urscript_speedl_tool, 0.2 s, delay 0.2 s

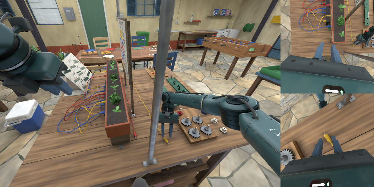R 145 538 364, -3 87 -50, -100 0 5, 30. L -218 170 254, 0 86 50, 100 0 0, 25. Base. Head 0 35. Camera 580, 0 58 82, 100 0 0

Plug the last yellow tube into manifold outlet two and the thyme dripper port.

speedl(in_tool([-0.015, 0.001, 0.045, 0.01, 0.00, -0.02]), a=5) # right
rq_move(185) # right
speedl(in_tool([0.000, 0.000, 0.000, 0.00, 0.00, 0.00]), a=5) # left
rq_move(196) # left
set_base([0.000, 0.000, 0.00])
set_head([0.00, 0.00])
